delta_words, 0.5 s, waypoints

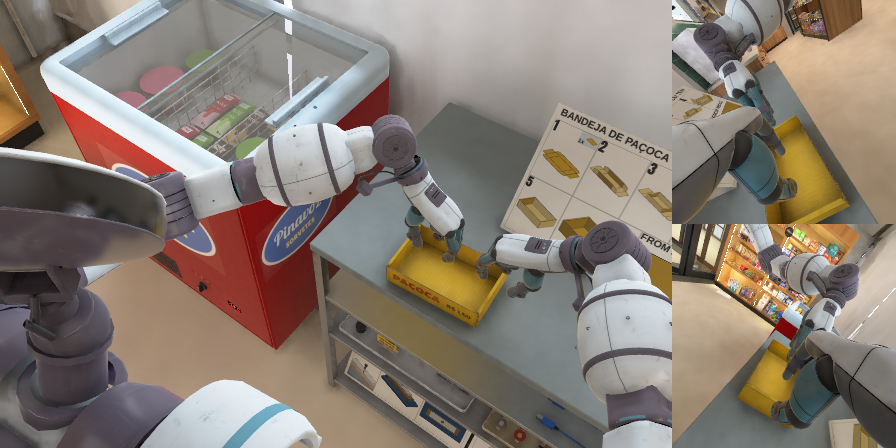R 272 1021 664, -18 97 13, -81 -22 54, 25, tips 21 27 153, 22 90 155, 8 55 89. L 152 1022 750, 0 100 0, -82 -1 57, 28, tips 21 -25 153, 22 -91 155, 9 -55 93. Base. Camera 1122, -3 78 62, 100 4 0

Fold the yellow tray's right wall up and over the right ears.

R left 22 up 70 near 69 tipnear 7 tipright 11 open 27t500479500i499519500m500499504 L left 95 up 66 near 10 tipaway 0 open 29t500521500i499480500m500500500 B500500500
